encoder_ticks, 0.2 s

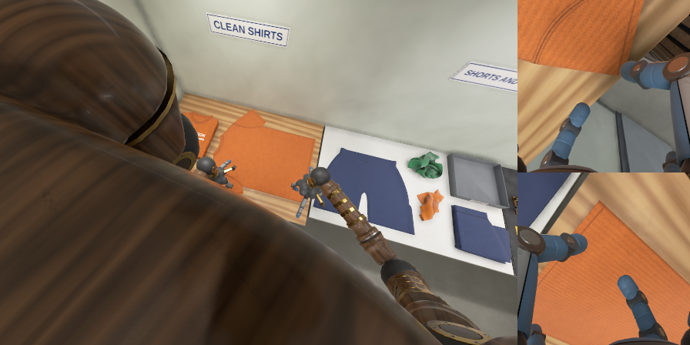R joints 54 33 -120 103 28 -85 -40, 417 -33 960, 0 0 -100, -31 95 0, 59, tips 0 -39 179, 146 0 157, 0 39 179, -146 0 157. L joints -2 -48 21 123 15 -78 93, 155 382 961, 0 0 -100, 31 -95 0, 60, tips 0 40 179, 146 0 157, 0 -39 179, -146 0 157. Torso joints 720. Base. Head 38 70. Camera 75 33 1937, 27 21 -94, 61 -79 0
2660,2428,684,3218,2370,1078,1595,59,0,-39,179,146,0,157,0,39,179,-146,0,157,2022,1504,2282,3453,2223,1160,3103,60,0,40,179,146,0,157,0,-39,179,-146,0,157,720,0,0,2048,2475,2848

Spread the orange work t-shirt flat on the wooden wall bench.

2665,2429,667,3206,2368,1097,1588,60,0,-39,179,146,0,157,0,40,179,-146,0,157,2025,1499,2273,3435,2219,1183,3114,60,0,40,179,146,0,157,0,-39,179,-146,0,157,721,0,0,2048,2475,2848
